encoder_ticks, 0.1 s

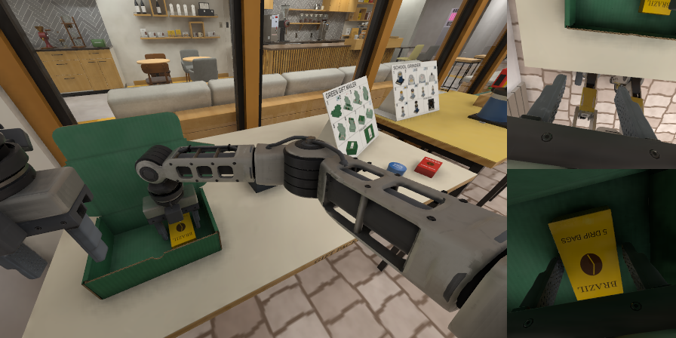R joints 79 -1 -90 65 80 -85 59, 475 58 26, 0 0 -100, 14 -99 0, 72. L joints 112 50 -91 127 111 -94 78, 319 163 212, 0 0 -100, 0 -100 0, 60. Torso joints 344. Base. Head -18 37. Camera 123 -27 452, 76 -25 -60, -31 -95 0
2948,2036,1020,2787,2958,1079,2716,72,3324,2621,1008,3498,3309,980,2930,60,344,0,0,2048,1843,2466

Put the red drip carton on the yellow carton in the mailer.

2968,2043,1036,2811,2969,1053,2728,72,3324,2621,1008,3499,3310,980,2931,60,344,0,0,2048,1844,2466
